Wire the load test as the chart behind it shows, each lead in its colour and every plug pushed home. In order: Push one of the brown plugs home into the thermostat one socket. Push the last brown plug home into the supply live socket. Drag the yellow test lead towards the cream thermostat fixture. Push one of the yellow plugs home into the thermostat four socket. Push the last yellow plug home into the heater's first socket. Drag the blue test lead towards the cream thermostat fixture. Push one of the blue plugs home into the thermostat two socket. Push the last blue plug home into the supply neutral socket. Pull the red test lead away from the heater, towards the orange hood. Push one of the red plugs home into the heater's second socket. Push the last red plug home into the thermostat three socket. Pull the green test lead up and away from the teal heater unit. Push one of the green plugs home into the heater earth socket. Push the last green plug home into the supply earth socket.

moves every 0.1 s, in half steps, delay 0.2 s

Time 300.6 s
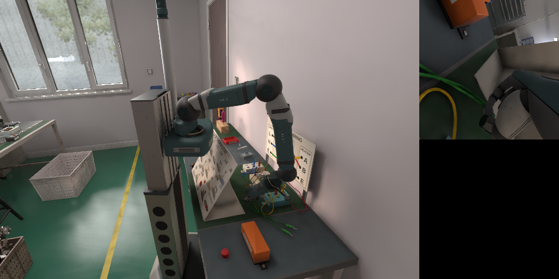C523 R543663437490588546402500480000t518541605i519553607m506544565e551530431

Rt500502499i500497499m500501500
R500500500t500503499m500501498
Ri501496498
R500502500496502501500t500502499i500498499m500500499
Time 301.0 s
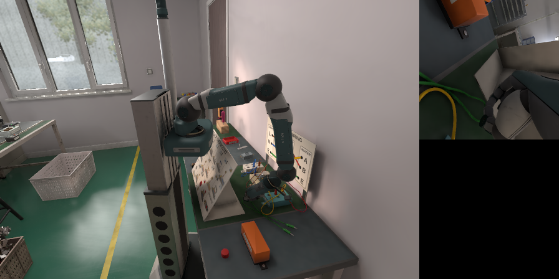C523 R543663437491588546402500480000t518541605i519553607m506544566e551530431

R503502503490508500500t500497501i499503500m500500502
R505504505481514498500t500491501i499510500m500499507
R506508509473520498500t500489501i499511500m500499509
R506510509471522499500
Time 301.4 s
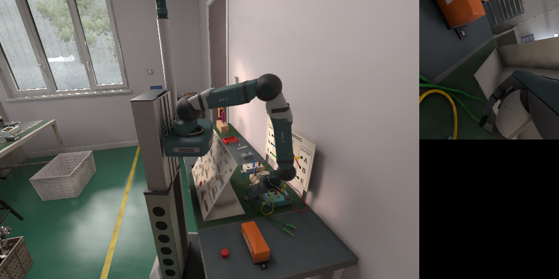C523 R543663437492591541401499484000t518540606i519554607m506545565e551530432

R508508508472522496500m500499503
R506510507477518497500m500500502
R503514503485512497500
R502520501493506497500
